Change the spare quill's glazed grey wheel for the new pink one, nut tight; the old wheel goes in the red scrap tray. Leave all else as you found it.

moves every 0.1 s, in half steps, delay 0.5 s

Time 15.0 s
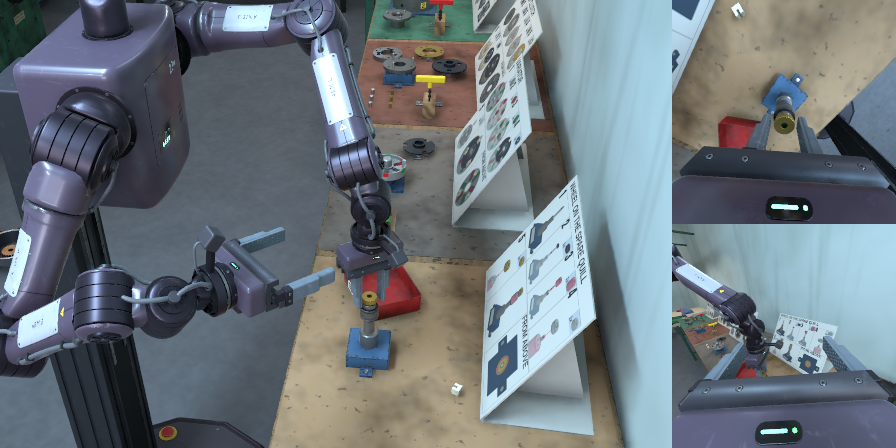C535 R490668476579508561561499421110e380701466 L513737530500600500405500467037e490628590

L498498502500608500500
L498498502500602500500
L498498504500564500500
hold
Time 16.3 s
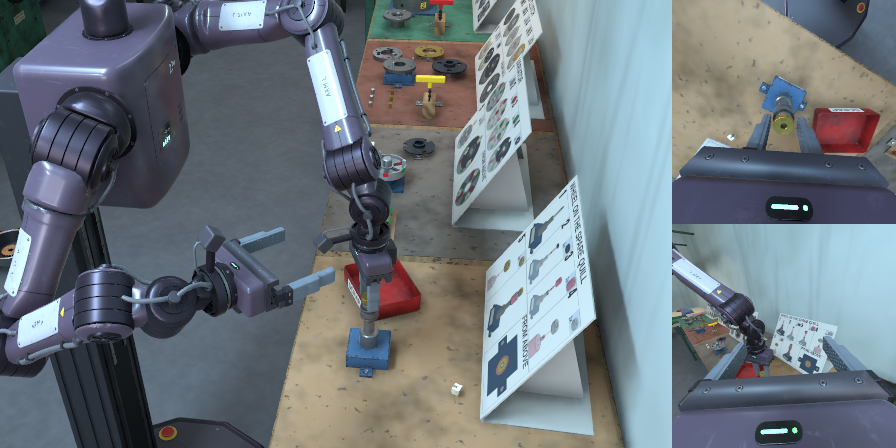C535 R490668476579508561561499421110e380701466 L513737530500600501474499597037e488623587

L498498502500412500500
L498498502500394500500
L498498502500392500500
L498498502500390500500
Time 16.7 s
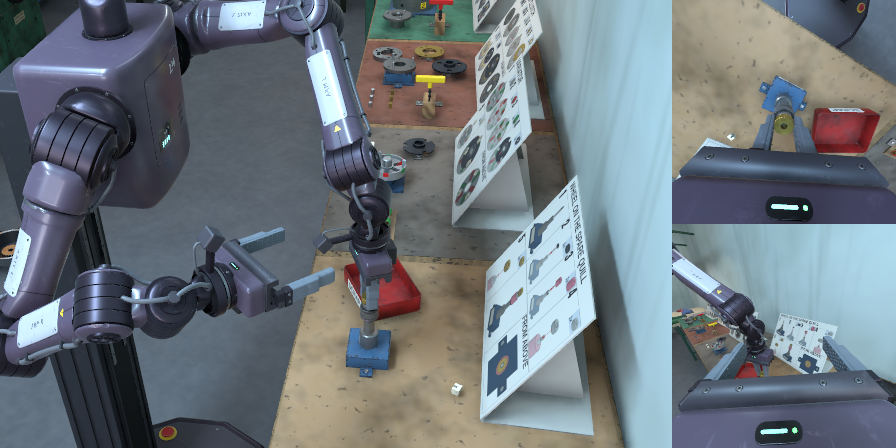C535 R490668476579508561561499421110e380701466 L513737529500600501474499597026e488623587

L498498502500390500500
L498498502500390500500
L498498502500390500500
L498498502500392500500
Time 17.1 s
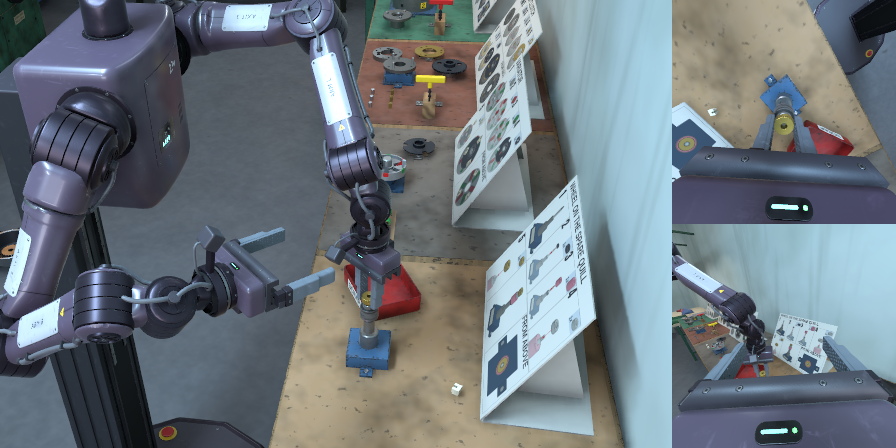C535 R490668476579508561561499421110e380701466 L513737529500600500427500568026e490628590

L498498502500392500500
L498498502500390500500e500510498
L498498502500390500500e498494494
L498498502500392500500e502498494
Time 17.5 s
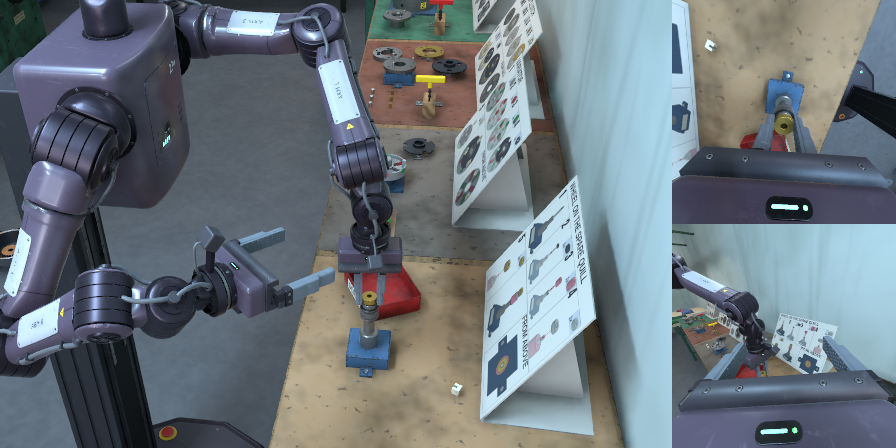C535 R490668476579508561561499421110e380701466 L513737529500600500400500492026e492635593

L496498502500392500500e500504498
L496498502500390500500e500500496
L496498502500390500500e500502496
L496498502502392500500e499502490
